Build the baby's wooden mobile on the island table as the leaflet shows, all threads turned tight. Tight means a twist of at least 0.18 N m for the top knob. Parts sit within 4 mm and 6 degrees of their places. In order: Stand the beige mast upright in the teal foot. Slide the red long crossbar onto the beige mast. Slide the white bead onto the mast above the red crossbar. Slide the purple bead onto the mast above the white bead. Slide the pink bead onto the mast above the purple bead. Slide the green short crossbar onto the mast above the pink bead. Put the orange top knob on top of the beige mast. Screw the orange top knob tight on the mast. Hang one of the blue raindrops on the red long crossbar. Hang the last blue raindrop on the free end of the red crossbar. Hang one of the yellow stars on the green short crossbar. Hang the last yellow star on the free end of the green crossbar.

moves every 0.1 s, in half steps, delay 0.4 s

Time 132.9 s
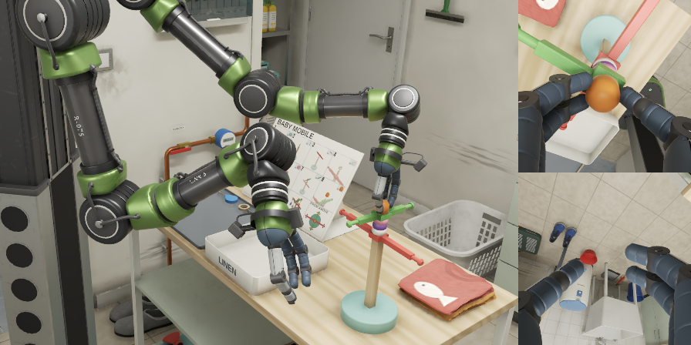C524 R521645467533593480532509594038t500472645i512527647m488527646e435638515 L578659575500600500444501417024t500521645i512481646m488479646e503605612

hold
L498496501500478500500t500494498i500503499m500505499
L498496501500456500500t500498500i500501500m500502500
L498496501500424500500t500501500i500499500m500499500
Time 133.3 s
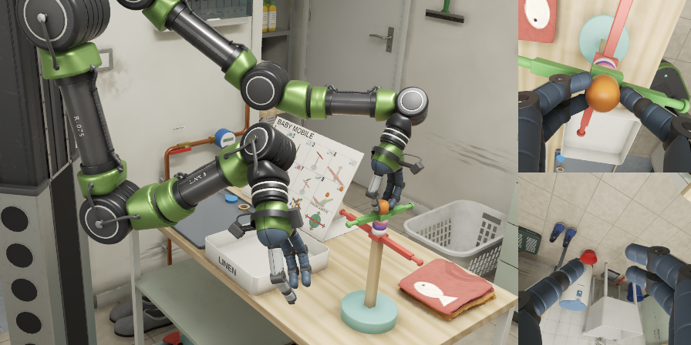C524 R521645467533593481532509594038t500472645i512527647m488527646e435638515 L578659575500600500429500430024t500521645i512481646m488479646e507599610

L497496502500404500500t500502500i500498500m500498500
L497498502499390498500t500503500i500497500m500497500
L497498502499386498500
L498500501499384498500i500498500
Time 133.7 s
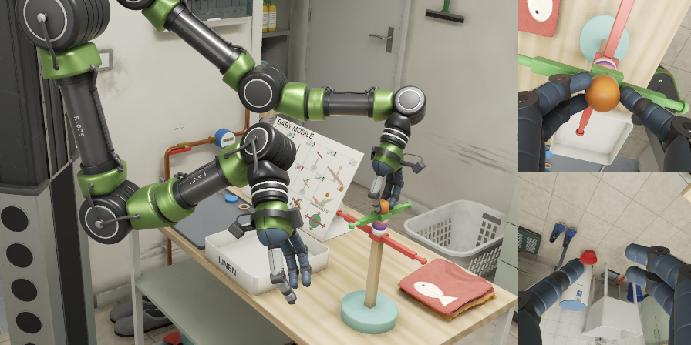C524 R521645467532593481532509594038t500472645i512527647m488527646e435638515 L578659575500600500440500420025t500522645i512480646m488479647e505601610

L498498501499388498500t500496500i500504500m500505500
L497498500499402498500
L497498500499426498500t500495500m500506500
L497498500500472500500t500499499i500500499m500502499
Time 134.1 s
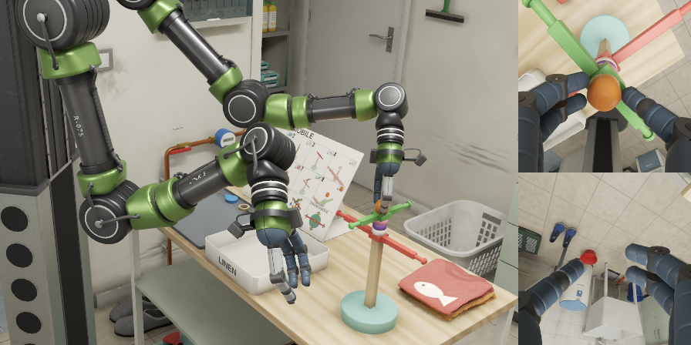C524 R521645468533593481532509594038t500472645i512527647m488527646e435638515 L579659575500600501499501400031t500525645i512478646m488476647e496612614

L497500500500520500500t500495498i500502499m500504498
L498500501500566500500t500492497i500505498m500506497
L498498501500594500500
L497498502500610500500i500506499m500507498
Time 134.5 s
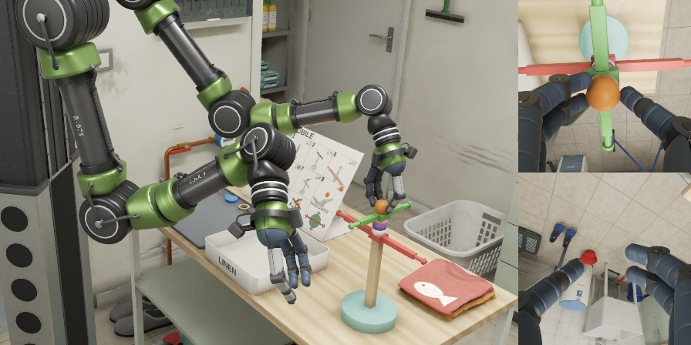C524 R521645467533593481532509594038t500472645i512527647m488527646e435638515 L579658575500600500551500414026t500522646i512480647m488479647e488619614

L496498501498614501500
L496498501498616501500
L494498499498614501500
L494498499498600501500
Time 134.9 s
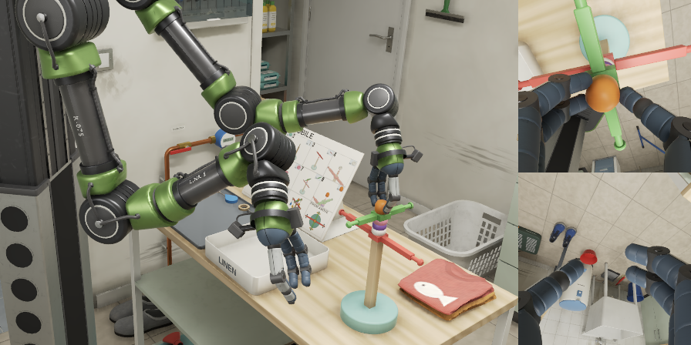C524 R521645468533593481532509594038t500472645i512527647m488527646e435637515 L579659575500600501508501400024t500521645i512480646m488479646e494615614

L496496501498574501500t500495499i500504499m500505499
L496496501500522500500t500498500i500501500m500502500
L498498501500466500500t500501500i500499500m500499500
L498498501502412499500t500502500i500498500m500498500
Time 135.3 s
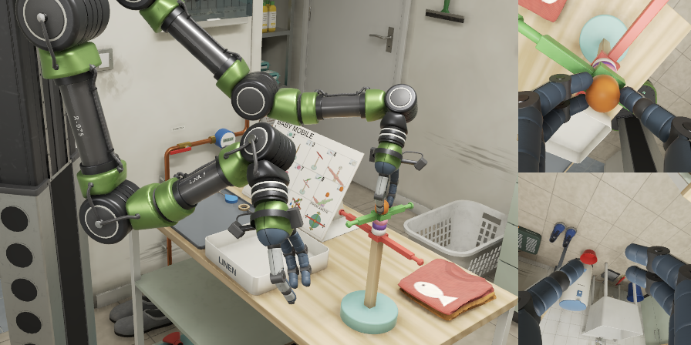C524 R521645468533593480532509594038t500472645i512527647m488527646e435638515 L578659575500600500451500413024t500521645i512481646m488479646e501607612

L498498504500376500500t500503500i500497500m500497500
L497498502499358498500
L497498502499350498500i500497500
L498498501499350498500
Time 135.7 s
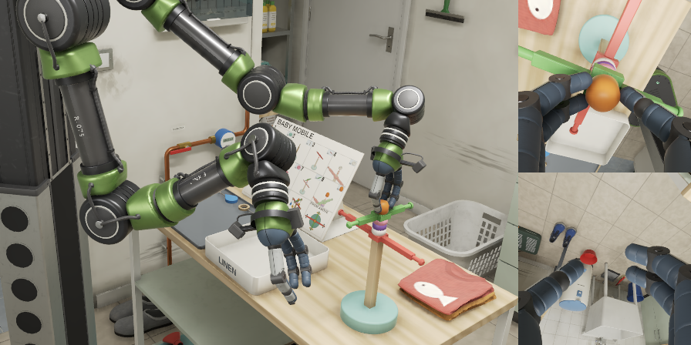C524 R521645467533593481532509594038t500472645i512527647m488527646e435638515 L579659575500600500450500413027t500523645i512480647m488478647e503605612

L498498501499352498500i500498500
L500498500499372498500
L499498498499398498500
L500498500499436498500t500501500
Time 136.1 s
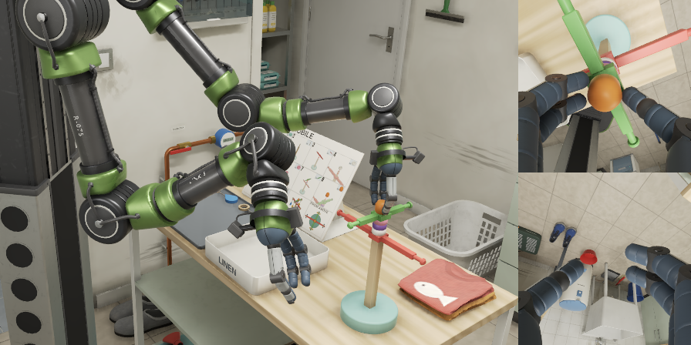C524 R521645468533593480532509594038t500472645i512527647m488527646e435638515 L578659575500600501522501403032t500525645i512477647m488476647e493615614

L497498500
hold
hold
hold
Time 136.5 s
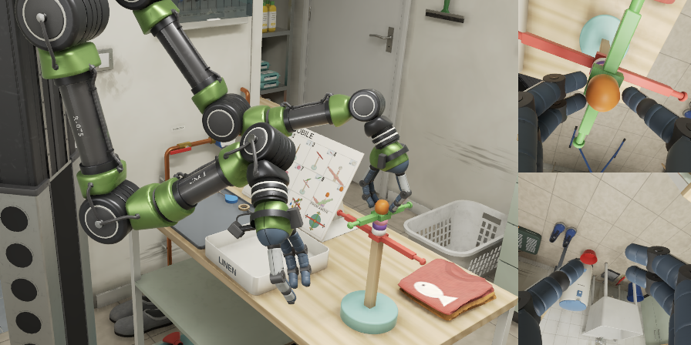C524 R521645467533593481532509594038t500472645i512527647m488527646e435637515 L579659575500600500581500442033t500525645i512475647m488475647e485621613

hold
hold
L497500502
L497502502
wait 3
